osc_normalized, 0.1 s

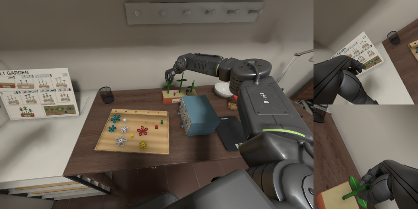R 687 -329 158, 0 -1 -100, 97 25 0, 6, tips 12 29 105, 20 47 105, 5 49 105, -9 36 48, -18 34 44. L 459 336 353, 0 0 -100, -100 0 0, 81, tips 13 10 103, 18 -89 104, 3 -90 105, -11 -90 102, -24 -88 86. Base. Head -21 46. Camera 129 -28 593, 65 -25 -72, -35 -93 0

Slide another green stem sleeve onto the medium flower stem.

[0.000, 0.000, 0.000, 0.000, 0.000, 0.000, 0.87, -0.003, -0.016, 0.003, 0.003, 0.011, 0.001, 0.000, 0.010, 0.001, 0.000, 0.000, 0.000, 0.000, 0.000, 0.000, 0.000, 0.000, 0.000, 0.000, 0.000, 0.000, -1.00, 0.000, 0.000, 0.000, 0.000, 0.000, 0.000, 0.000, 0.000, 0.000, 0.000, 0.000, 0.000, 0.000, 0.000, 0.000, 0.000, 0.000, 0.000, 0.000, 0.000]
